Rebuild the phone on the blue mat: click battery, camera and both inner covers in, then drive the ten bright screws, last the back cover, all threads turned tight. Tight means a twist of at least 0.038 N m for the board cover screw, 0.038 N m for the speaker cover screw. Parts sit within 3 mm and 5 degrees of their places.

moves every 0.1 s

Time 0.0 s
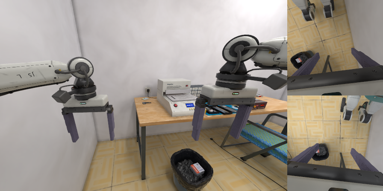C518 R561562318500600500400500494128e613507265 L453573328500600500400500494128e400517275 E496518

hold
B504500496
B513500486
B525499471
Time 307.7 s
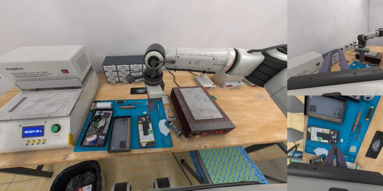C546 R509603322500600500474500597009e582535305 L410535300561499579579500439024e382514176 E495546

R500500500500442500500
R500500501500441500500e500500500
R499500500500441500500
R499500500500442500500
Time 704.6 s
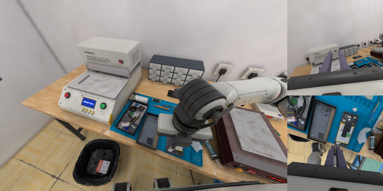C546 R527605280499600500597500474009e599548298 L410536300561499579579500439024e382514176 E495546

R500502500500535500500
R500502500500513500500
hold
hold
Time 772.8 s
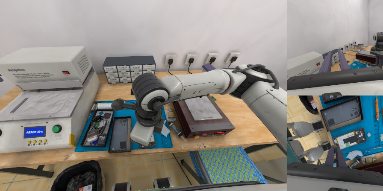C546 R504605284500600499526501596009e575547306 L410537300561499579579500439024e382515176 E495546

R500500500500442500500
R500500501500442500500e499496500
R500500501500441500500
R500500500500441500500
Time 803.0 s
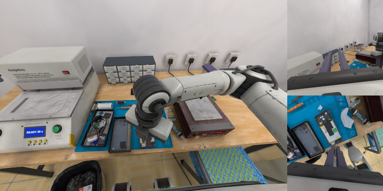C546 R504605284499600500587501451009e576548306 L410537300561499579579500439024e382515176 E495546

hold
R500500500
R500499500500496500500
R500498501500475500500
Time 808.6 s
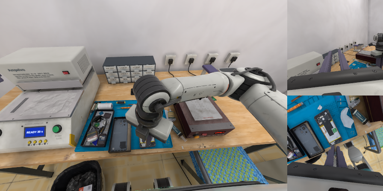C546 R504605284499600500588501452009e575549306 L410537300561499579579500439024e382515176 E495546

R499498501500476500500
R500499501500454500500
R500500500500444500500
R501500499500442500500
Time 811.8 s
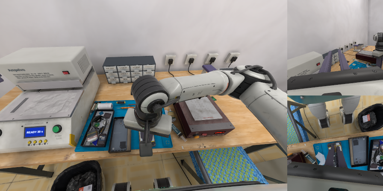C546 R504606285501600501406501533009e575548306 L410537300561499579579500439024e382515176 E495546

R500502500500560500500
R500502500500560500500
R500502499500559500500
R501502499500559501500
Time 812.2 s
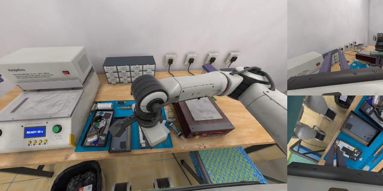C546 R504606285501600500466500594009e575549306 L410537300561499579579500439024e382515176 E495546

R501502499500560501500
R500502500500560500500
R500502500499560499500
R500502500500560500500
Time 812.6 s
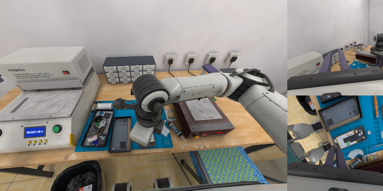C546 R504606284500600499552501585009e575550306 L410537300561499579579500439024e382515176 E495546

R500502500500560500500e502499500
R500503500500560500500
R500503500500559500500
R500503499500559500500
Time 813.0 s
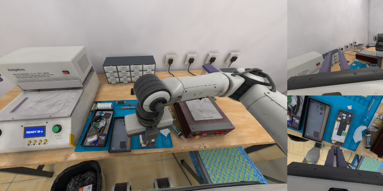C546 R504605284499600500599501514009e576550306 L410536300561499579579500439024e382515176 E495546

R500502500500560500500e502491501
R500502500499556500500
R500503500499535500500
R500503500499513499500
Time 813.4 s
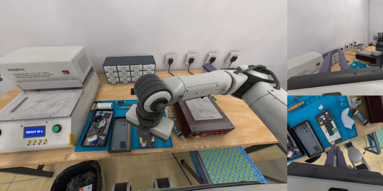C546 R504605284498600500588501453009e576547306 L410536300561499579579500439024e382515176 E495546

hold
R500502500500501500500
hold
hold
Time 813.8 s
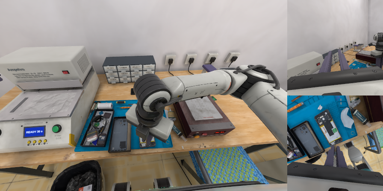C546 R504605284499600500587501451009e576547306 L410536300561499579579500439024e382515176 E495546

R499500500
R499499500500497500500
R499498500500476500500
R500499500500453500500
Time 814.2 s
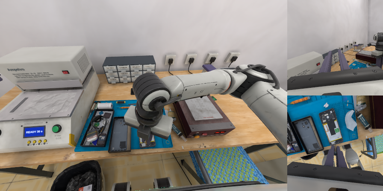C546 R504604284499600499597501475009e576547306 L410536300561499579579500439024e382515176 E495546

R500500501500444500500
R501500501500442500500
R501500500500442500500e499495500
R501500500500442500500
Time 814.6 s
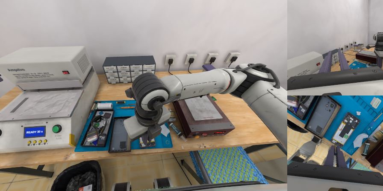C546 R504605284500600499581500559009e575547306 L410537300561499579579500439024e382515176 E495546

R500500500500441500500
R500500500500441500500
R500500501500442500500
R500500501500442500500
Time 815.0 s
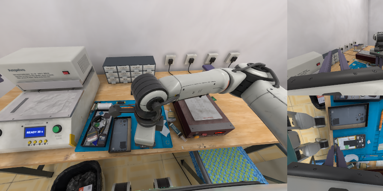C546 R504605285501600499516500599009e575546306 L410537300561499579579500439024e382515176 E495546

R500500501500442500500
R500500500500441500500
R500500500500441500500
R500500500500442500500
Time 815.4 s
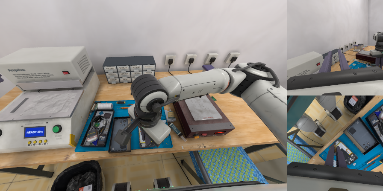C546 R504605285501600501425500566009e575546306 L410537300561499579579500439024e382515176 E495546

R499500500500442500500
R499500500500442500500
R500500500500441500500
R500500500500441500500
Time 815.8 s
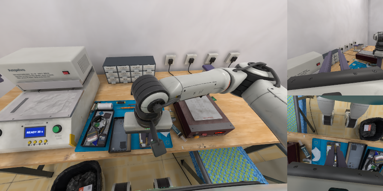C546 R504605285500600501401500483009e575546306 L410537300561499579579500439024e382515176 E495546

R499500500500442500500
R499500500500442499500
R500500500500442499500
R500500500500446500500
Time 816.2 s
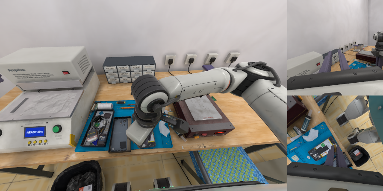C546 R504605285500600501450501414009e575545306 L410537300561499579579500439024e382515176 E495546

R501502499500466500500
R501503499500492500500
R501502500500523500500
R501502500500547500500
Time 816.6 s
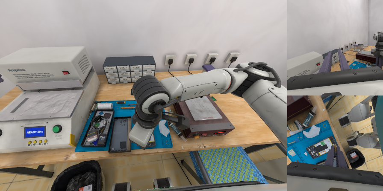C546 R504606285500600501445501416009e575546306 L410537300561499579579500439024e382515176 E495546

R500502500500557500500
R500502500500559500500
R501502500499560500500
R501502500499560500500
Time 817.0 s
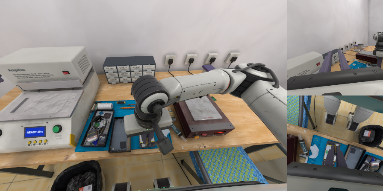C546 R504606285501600501401501489009e575546306 L410537300561499579579500439024e382515176 E495546

R501502500500560500500
R501502500500560500500
R501502500500560500500
R501502499500560500500
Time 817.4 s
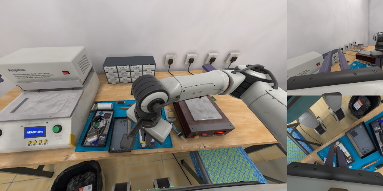C546 R504606285501600500422500562009e575547306 L410537300561499579579500439024e382515176 E495546

R500502499500559500500
R500502499500559500500e501500500
R500502499500560500500
R501502499500560500500
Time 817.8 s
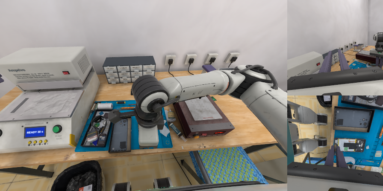C546 R504606284501600500510500599009e575547306 L410537300561499579579500439024e382515176 E495546

R501502500500560500500
R500502500499560500500
R500502499499560500500
R500502499500559500500
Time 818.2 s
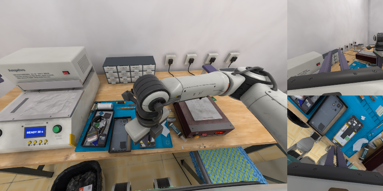C546 R504606284500600499577501563009e576549306 L410537300561499579579500439024e382515176 E495546

R500502499500559500500
R500503500500560500500
R500503500500560500500
R500502500499556499500
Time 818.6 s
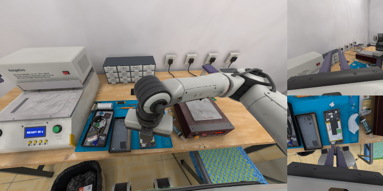C546 R504606284499600500595501470009e576550306 L410537300561499579579500439024e382515176 E495546

R500502500499535499500
R500503500500513500500
hold
hold
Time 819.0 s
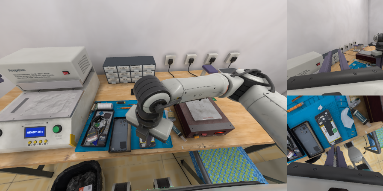C546 R504606284499600500588501452009e576550306 L410537300561499579579500439024e382515177 E495546

R500500500
R499499500500497500500
R499499500500476500500
R500499500500454500500
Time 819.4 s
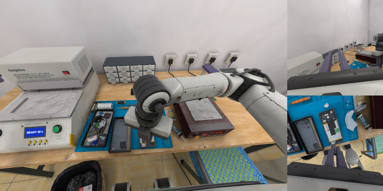C546 R504605284499600500594501466009e575550306 L410537300561499579579500439024e382515176 E495546

R501499500500444500500
R501500501500442500500
R501500501500442500500
R500500500500442500500
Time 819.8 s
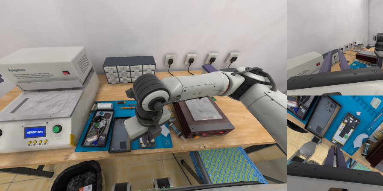C546 R504605285500600499581501559009e576549306 L410537300561499579579500439024e382515176 E495546

R500500500500441500500
R500500500500441500500
R500500500500442500500
R500500500500442500500
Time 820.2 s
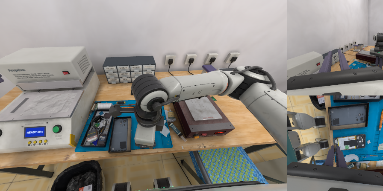C546 R504605285501600499505501600009e575548306 L410537300561499579579500439024e382515176 E495546

R500500501500441500500
R500500501500441500500
R500500500500442500500
R500500500500442500500
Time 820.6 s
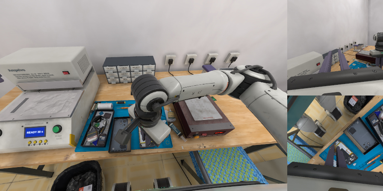C546 R504605285501600500425501567009e575548306 L410537300561499579579500439024e382515176 E495546

R499500500500442500500
R499500500500442500500
R499500500500441500500
R500500500500441500500
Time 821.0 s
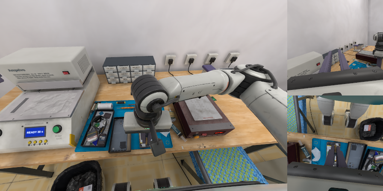C546 R504605285500600501401500483009e575547306 L410537300561499579579500439024e382515176 E495546

R500500500500442500500
R500500500500442500500
R500500500500441500500
R500500500500445500500
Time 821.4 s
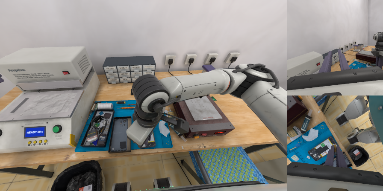C546 R504605285499600500450500413009e575547306 L410537300561499579579500439024e382515176 E495546

R500502499500467500500
R501503499500493500500
R501503500500523500500
R501502500500547500500
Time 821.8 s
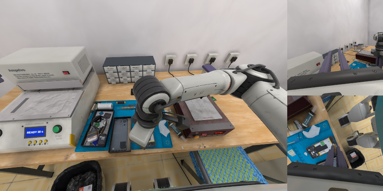C546 R504606285499600501454500411009e576547306 L410537300561499579579500439024e382515176 E495546

R501502500500557499500
R500502500500559499500
R500502501500560500500
R501502501500560501500
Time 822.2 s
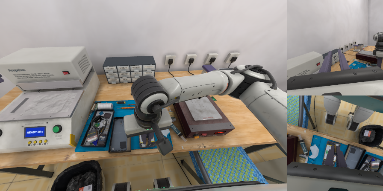C546 R504606285501600501401501489009e575548306 L410537300561499579579500439024e382515176 E495546

R501502500500559500500
R501502500500559500500
R500502500500560500500e500501500
R501502500500560500500
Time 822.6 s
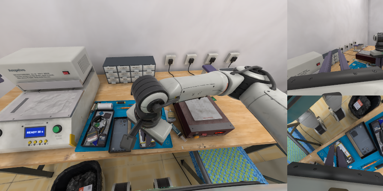C546 R504606285501600500429501570009e575548306 L410537300561499579579500439024e382515176 E495546

R501502500500560500500
R500502499500560500500
R500502499500559500500
R500502499500559500500
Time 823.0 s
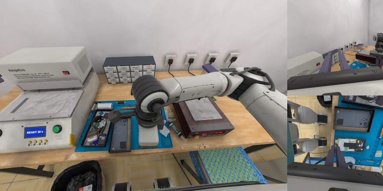C546 R504606284501600500510500600009e575549306 L410537300561499579579500439024e382515176 E495546

R500502500500560500500
R500502500500560500500
R500502500500560500500
R500503500500560500500
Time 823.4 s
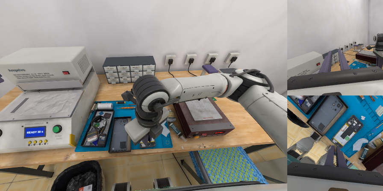C546 R504606284500600499584501554009e575551306 L410537300561499579579500439024e382515176 E495546

R500503500500559500500
R500502500500559500500
R500502500500560500500e500501500
R500503500500556500500e501489501
